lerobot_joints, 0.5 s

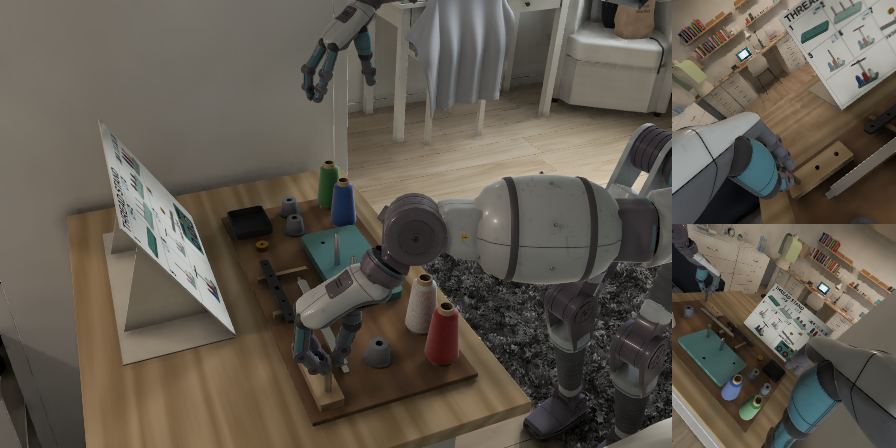R joints 33 97 -23 129 64 -52 48, 549 -439 284, 0 0 -100, 100 0 0, 119, tips 21 -13 152, 30 130 154, 6 130 155. L joints 82 21 -71 64 50 -54 25, 925 39 93, 0 1 -100, -94 33 0, 1, tips 22 -46 153, 33 -67 155, 9 -68 155. Torso joints 520. Camera 1340 646 807, -49 -68 -54, -81 58 0
{"right_j1.pos": 33.1, "right_j2.pos": 96.9, "right_j3.pos": -23.4, "right_j4.pos": 128.6, "right_j5.pos": 63.8, "right_j6.pos": -52.0, "right_j7.pos": 47.6, "right_grip.pos": 100, "right_thumb_x.pos": 21.3, "right_thumb_y.pos": -13.5, "right_thumb_z.pos": 151.9, "right_index_x.pos": 30.0, "right_index_y.pos": 129.6, "right_index_z.pos": 153.6, "right_middle_x.pos": 5.7, "right_middle_y.pos": 130.3, "right_middle_z.pos": 154.5, "left_j1.pos": 82.0, "left_j2.pos": 21.0, "left_j3.pos": -70.7, "left_j4.pos": 64.0, "left_j5.pos": 49.8, "left_j6.pos": -54.0, "left_j7.pos": 25.3, "left_grip.pos": 1, "left_thumb_x.pos": 21.8, "left_thumb_y.pos": -46.0, "left_thumb_z.pos": 153.4, "left_index_x.pos": 33.5, "left_index_y.pos": -67.2, "left_index_z.pos": 155.0, "left_middle_x.pos": 9.1, "left_middle_y.pos": -68.0, "left_middle_z.pos": 154.7, "t1.pos": 519.8}

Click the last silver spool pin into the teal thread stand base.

{"right_j1.pos": 33.1, "right_j2.pos": 97.0, "right_j3.pos": -23.5, "right_j4.pos": 128.6, "right_j5.pos": 63.8, "right_j6.pos": -52.0, "right_j7.pos": 47.6, "right_grip.pos": 100, "right_thumb_x.pos": 21.3, "right_thumb_y.pos": -13.4, "right_thumb_z.pos": 152.0, "right_index_x.pos": 30.0, "right_index_y.pos": 129.5, "right_index_z.pos": 153.6, "right_middle_x.pos": 5.7, "right_middle_y.pos": 130.2, "right_middle_z.pos": 154.5, "left_j1.pos": 86.2, "left_j2.pos": 22.6, "left_j3.pos": -70.2, "left_j4.pos": 70.4, "left_j5.pos": 53.0, "left_j6.pos": -59.7, "left_j7.pos": 24.9, "left_grip.pos": 0, "left_thumb_x.pos": 21.8, "left_thumb_y.pos": -50.7, "left_thumb_z.pos": 152.2, "left_index_x.pos": 33.0, "left_index_y.pos": -65.2, "left_index_z.pos": 154.4, "left_middle_x.pos": 9.0, "left_middle_y.pos": -66.0, "left_middle_z.pos": 153.6, "t1.pos": 519.8}
